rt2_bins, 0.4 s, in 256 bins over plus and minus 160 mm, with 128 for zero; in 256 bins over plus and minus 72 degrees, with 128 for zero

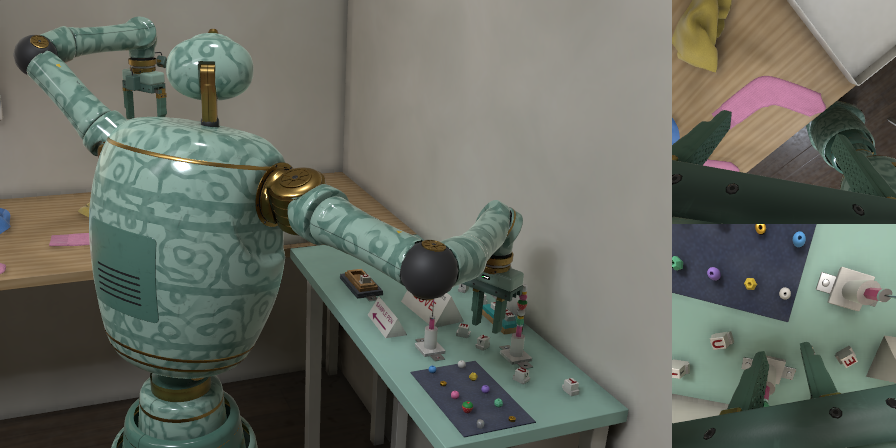R 329 -529 88, 0 1 -100, 10 100 1, 36. L 349 476 335, 0 0 -100, 0 -100 0, 110. Base. Camera -990 -1111 823, 76 55 -36, 60 -80 3

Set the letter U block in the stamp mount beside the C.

0 113 70 114 129 128 119 172 128 128 128 128 128 128 0 128 128 128
